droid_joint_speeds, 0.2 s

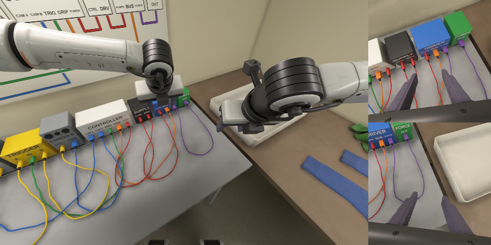R joints 107 45 -101 132 -107 81 -92, 435 -148 159, 45 1 -89, 2 -100 0, 60. L joints 107 21 -107 99 -103 79 -83, 546 87 147, 44 12 -89, 28 -96 0, 60. Torso joints 334. Base. Head 0 48. Camera 149 0 501, 67 0 -74, 0 -100 0

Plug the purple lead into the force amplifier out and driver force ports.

[0.08, -0.23, 0.11, 0.00, 0.25, 0.34, 0.68, 0.53, 0.17, 0.40, 0.09, 0.64, 0.10, 0.05, -0.10, 0.53, 0.000, -0.001, 0.000, 0.00, 0.00, 0.00]
